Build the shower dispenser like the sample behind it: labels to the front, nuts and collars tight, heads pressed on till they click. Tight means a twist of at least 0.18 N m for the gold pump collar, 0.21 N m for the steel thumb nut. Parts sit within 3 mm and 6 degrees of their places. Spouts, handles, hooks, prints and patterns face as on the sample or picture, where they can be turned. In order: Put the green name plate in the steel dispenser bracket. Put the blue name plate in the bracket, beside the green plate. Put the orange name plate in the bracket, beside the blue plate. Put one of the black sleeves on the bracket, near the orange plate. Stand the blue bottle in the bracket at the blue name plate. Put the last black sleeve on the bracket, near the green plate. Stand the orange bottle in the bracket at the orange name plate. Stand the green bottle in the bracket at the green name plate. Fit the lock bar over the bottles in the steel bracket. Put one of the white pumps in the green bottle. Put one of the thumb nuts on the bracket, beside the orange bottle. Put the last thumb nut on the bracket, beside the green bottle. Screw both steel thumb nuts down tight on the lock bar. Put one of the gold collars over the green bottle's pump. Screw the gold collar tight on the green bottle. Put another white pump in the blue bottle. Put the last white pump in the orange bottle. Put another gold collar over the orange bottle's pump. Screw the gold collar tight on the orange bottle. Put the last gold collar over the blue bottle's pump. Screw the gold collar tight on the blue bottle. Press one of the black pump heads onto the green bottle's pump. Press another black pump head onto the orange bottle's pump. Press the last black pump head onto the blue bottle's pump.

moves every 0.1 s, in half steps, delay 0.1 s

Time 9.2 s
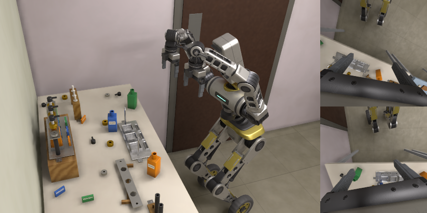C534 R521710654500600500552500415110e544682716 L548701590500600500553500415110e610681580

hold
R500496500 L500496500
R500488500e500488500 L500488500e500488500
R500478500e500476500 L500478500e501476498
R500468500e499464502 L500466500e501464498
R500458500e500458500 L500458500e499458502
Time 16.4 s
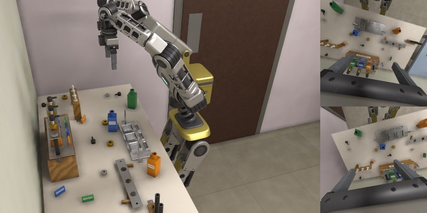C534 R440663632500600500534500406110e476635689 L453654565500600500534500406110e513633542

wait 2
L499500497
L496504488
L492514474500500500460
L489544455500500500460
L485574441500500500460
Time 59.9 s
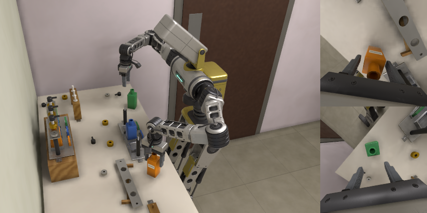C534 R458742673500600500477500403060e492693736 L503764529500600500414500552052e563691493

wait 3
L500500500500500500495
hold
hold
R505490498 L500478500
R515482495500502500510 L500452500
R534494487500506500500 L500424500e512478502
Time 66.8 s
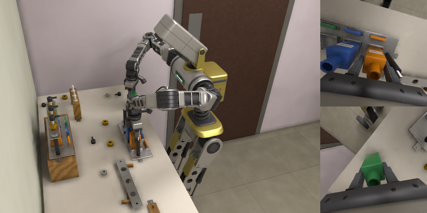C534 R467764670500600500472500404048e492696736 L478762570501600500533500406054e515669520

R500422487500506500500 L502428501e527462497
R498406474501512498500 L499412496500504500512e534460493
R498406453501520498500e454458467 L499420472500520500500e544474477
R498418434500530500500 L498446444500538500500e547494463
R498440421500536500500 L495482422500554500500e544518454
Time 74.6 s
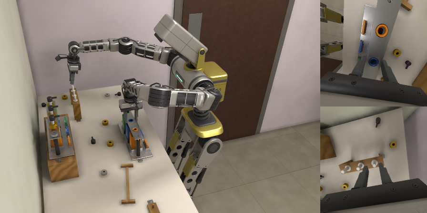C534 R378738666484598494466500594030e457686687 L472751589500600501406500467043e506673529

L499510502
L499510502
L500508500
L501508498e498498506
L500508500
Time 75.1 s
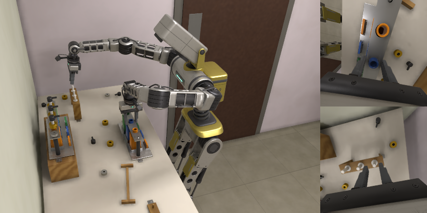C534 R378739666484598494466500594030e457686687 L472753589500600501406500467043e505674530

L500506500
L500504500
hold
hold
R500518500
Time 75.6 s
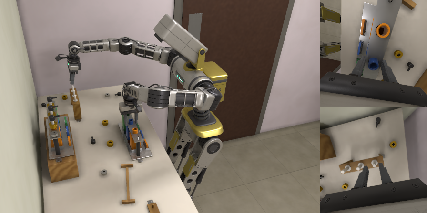C534 R378738666484598494466500594030e457686687 L472754589500600500406500467043e505674530

R500536500
R499550502
R500554500
R500546500
R500530500
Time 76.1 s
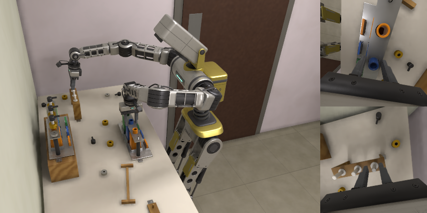C534 R378750666484598494466500594030e456691687 L472754589500600500406500467043e505674530

hold
hold
R499500502
R499500502500500500478
hold
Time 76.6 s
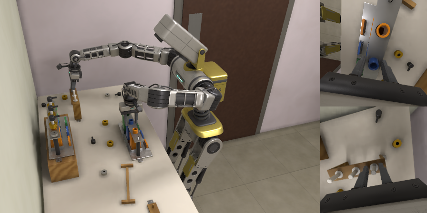C534 R378752667484598494466500594028e456692688 L472754589500600500406500467043e505674530

hold
hold
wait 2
L500500500500500500513
R500496500 L500496500
R500476500 L500478500
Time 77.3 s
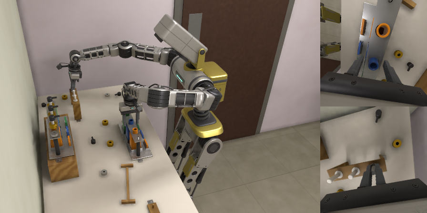C534 R378752667484598494466500594011e456692688 L472754589500600500406500467056e505674530

R500448500 L499458497
R500416500 L493442483500492500500
R501398498 L485438465500484500496
R509392493500498500500 L477470445500474500500e526486473
R520402486500496500500 L471510433500468500500e521504471
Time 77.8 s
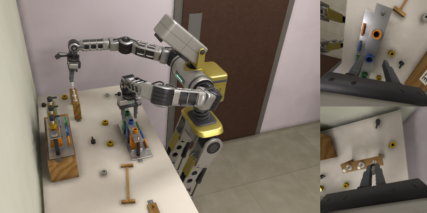C534 R378730666483598494466500594011e457682686 L469742582500600500410500457052e510669526

R539438473500494500500 L473530433500468500500e514516473
R556476462501492498500 L476528441500472500500e510516478
R568494456501488498500e523474555 L477526445500474500500
R580494447499486497500 L471530437500470500500
R589492438498486499500 L468536427500466500500
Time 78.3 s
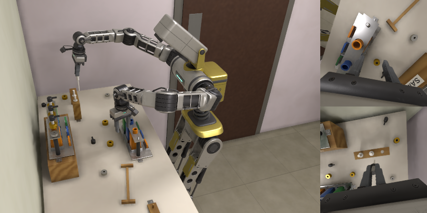C534 R394721656484598493457500590011e463674698 L461750566500600501425500434052e513674519

R595492436500484500500 L468536423498464499500
R595492436501484498500 L468536423498464499500
R594492438499484497500 L468536423500464500500
R595492436499484497500 L468536423499464502500
R595492436501484498500e508480496 L468536423499464502500e497522497
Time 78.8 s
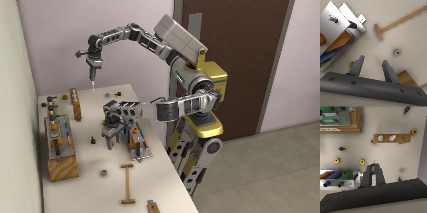C534 R419719639485598491445500583011e467671704 L452760545500600500452500412052e514682515

R595492434501484498500e505476487 L467536425500464500500
R595492436499484497500e502478482 L467536425500464500500
R595492436498484499500 L469536430500466500500
R595490436500484500500 L477538450497476501500
R595492436500482500500 L487536472497488501500
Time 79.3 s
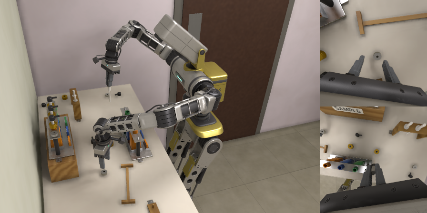C534 R444716621487598489433499574011e467664698 L445770526500600500480500402052e512690516

R592492437498484499500 L495522490
R586494441498486499500 L499508497500498500500
R566508455500488500500e499480460
R542520472500492500500
R519516488
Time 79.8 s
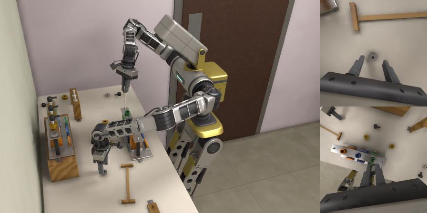C534 R464717608488598487425499566011e467659687 L444773525500600500483500402052e511692517

hold
hold
R498502499 L500502500
R498510499 L499520502
R497520501 L499538504
R497528501 L501542503
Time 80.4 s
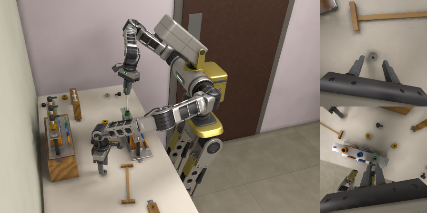C534 R465719608488598487424500566011e466660687 L444775525500600500483500402052e510694517

R497534501 L500532500500500500466
R500554500 L500518500
R500576500
R500586500
R500582500e483528488
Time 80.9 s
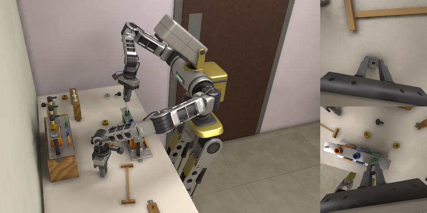C534 R464734608488598487424500566011e462667685 L444781525500600500483500402029e509697518

R502560501e489518490
R502536501e494512494
R500516500
hold
hold
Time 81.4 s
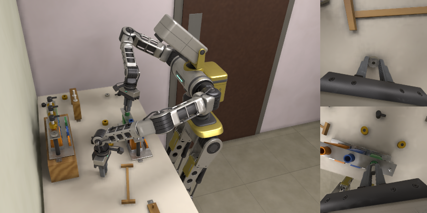C534 R464746608488598487424500566011e461670683 L444781525500600500483500402029e509697518

hold
R500500500500500500513
R500496500 L500498500
R500476500 L501480503
R497450503 L504456506500496500500e506466494
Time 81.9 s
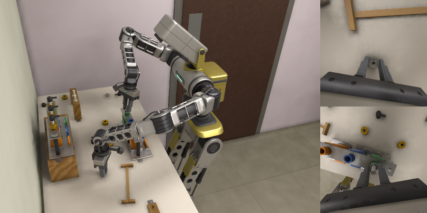C534 R464744608488598487424500566024e461669684 L444780526500600500483500402029e510696517

R491432520502496501500 L521434518500482500500
R484434541503490499528 L539424533500468500500
R471472566504482499500 L556430545500458500500
R461516588506478500500 L566440555500450500500
R457542597507476498500 L571448559501446498500
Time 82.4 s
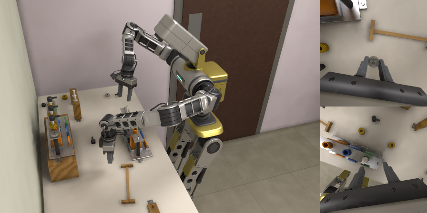C534 R458734621490599488417498556052e465669699 L455762535499600500513500401029e518681511

R457544597507476498500e527542581 L571448559501444498500e540462482
R458544596507476498500e531538574 L571446559501444498500
R456542595506476500500e534538567 L571446559502446501500
R456542597506476500500 L570446561502446501500
R457542597507476498500 L569452558501448498500
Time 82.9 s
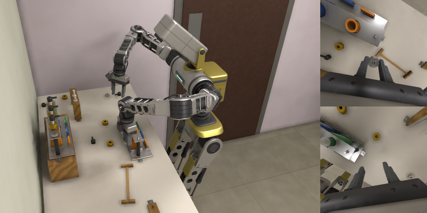C534 R447746647493599492407497536052e474681719 L474748551499600500560500420029e528670508

R458542596507476498500 L552474544501458498500
R456544595507476498500 L532500528501472498500
R456544595505474498500 L516508514
R458542596505474498500 L504504506500496500500
R458542596505476498500
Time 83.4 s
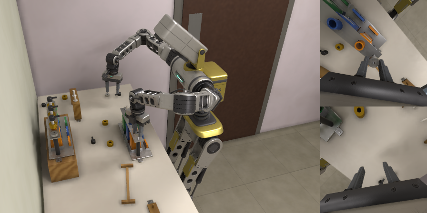C534 R435757673497600496401498514052e483690730 L483745558500600500576500435029e530667509

R456542595505476498500e513510511
R456542595505474498500e511512510
R459542592504476499500e506518506
R472544569504482499500
R482540540503490499500
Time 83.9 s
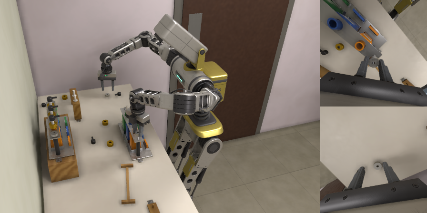C534 R425769697500600499400500494052e485694732 L482745558500600500576500435029e530666509

R490524516502494501500
R496508505
R500500500
hold
hold
hold
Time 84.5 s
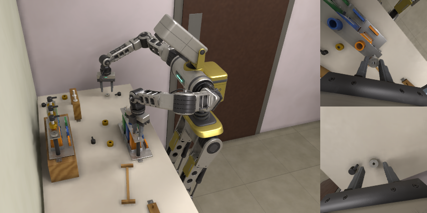C534 R424772699500600500400500491052e484694731 L482745558500600500576500435029e530666509

R500520500 L502506501
R500540500 L502514501
R500544500 L502520501
R500534500500500500466 L500520500
R500520500 L500518500
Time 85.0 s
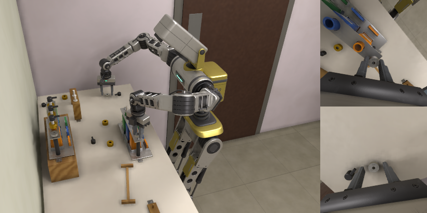C534 R424780699500600500400500491031e482696730 L483749558500600500576500435029e529668509

L500516500
hold
hold
L498502499
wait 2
R501480498
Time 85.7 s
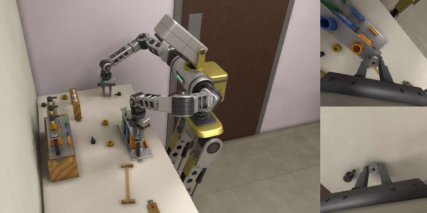C534 R424780699500600500400500491028e482696730 L483751558500600500576500435029e528669509

R503454491500496500500
R514436467500484500500
R527436446500474500500
R533448431500468500500
R535462423501464498500
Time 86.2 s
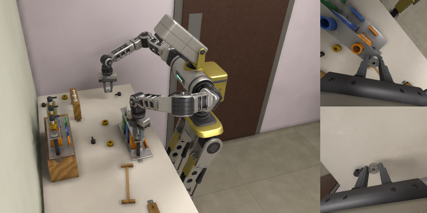C534 R429767689499600500403499475028e484694731 L483751558500600500576500435029e528669509

R536470421501462498500e484480486
R536472421498462499500
R536472421498464499500
R538472422501464498500
R538472422500462500500
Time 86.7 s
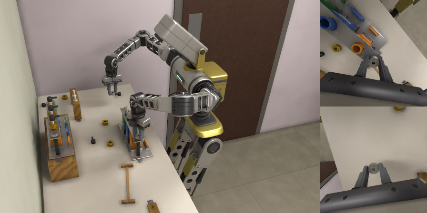C534 R439759668500600500418500443028e479689726 L483751558500600500576500435029e528669509

R536470421500462500500
R535470423500464500500e468472459
R535472423498464499500
R536472421498462499500
R536472421501462498500
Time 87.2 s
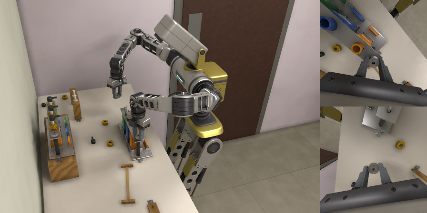C534 R449751647500600500443499418028e470683715 L483751558500600500576500435029e528669509

R538472422501464498500
R535472423498464499500
R535472423498462499500
R535474425500464500500e477474433
R527492442500474500500e483482445
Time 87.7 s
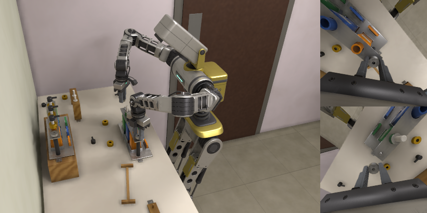C534 R458743626500600500474500403028e462677697 L483751558500600500576500435029e528669509

R517510464498484499500
R508514484498492499500
hold
hold
hold
R498508499
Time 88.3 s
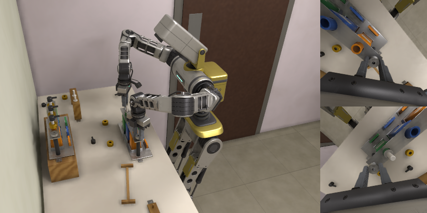C534 R461745621500600499482499402028e460677693 L483751558500600500576500435029e528669509

R496516499
R496520499
R498518499
R500518500
R500516500
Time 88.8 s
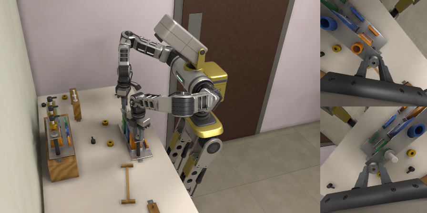C534 R461749621500600500481500402028e460679692 L483751558500600500576500435029e528669509

R500510500
hold
hold
R501502498500540500500 L498502499500546500500e497502501
R501502498500580500500 L498502499500590500500
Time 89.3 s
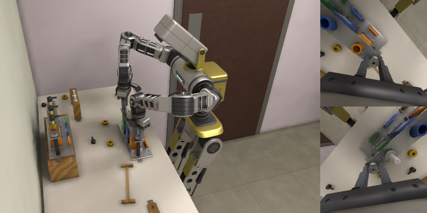C534 R460750621500600500471500404028e459680692 L483751558500600500567500426029e528669509

R501502498500598500500 L498502499500608500500
R501504498501600498500e501488496 L498502499500612500500e500514494
R500504500501600498500 L498502499500612500500
R500504500500598500500 L498502499500612500500e499512496
R500504500500598500500 L498502499500610500500
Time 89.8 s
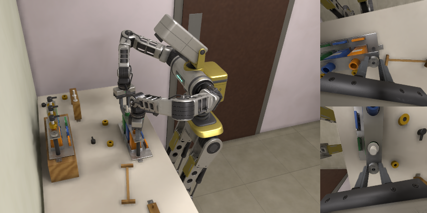C534 R460750621500600500407500464028e460677691 L483751558500600500473500404029e529673507

R500504500501600498500 L498502499500610500500
R500504500501600498500e502488494 L498502499500610500500e499510497
R500504500500600500500 L498502499500610500500
R501504498501600498500 L498502499500610500500
R501504498501598498500 L498502499500610500500e499510497
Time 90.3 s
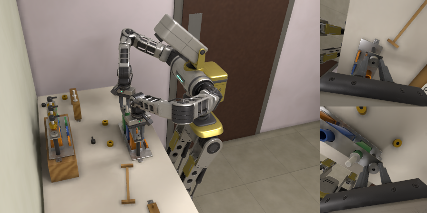C534 R460750621500600500415500552028e460674690 L483751558500600500404500472029e529676506

R503504499500598500500 L498502499500610500500
R503504499498600499500e503486497 L498502499500610500500e501506498
R503502499498600499500 L498502499500610500500
R503502499501598498500 L498500499499610502500
R503502499499598497500 L498500499499610502500e501508498
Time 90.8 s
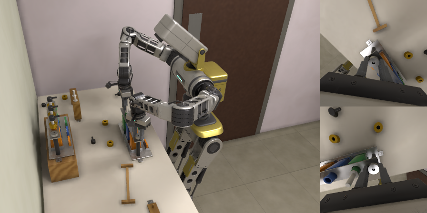C534 R460751621500600500489500599028e461671689 L483751558500600500426500567029e529679505

R503502499498600499500e506484496 L498500499500610500500
R503502499500600500500 L498500499500610500500
R501500498501598498500 L498500499500610500500e499510497
R501500498499598497500 L498500499500610500500
R501502498498592499512 L498500499502602501511e500502500
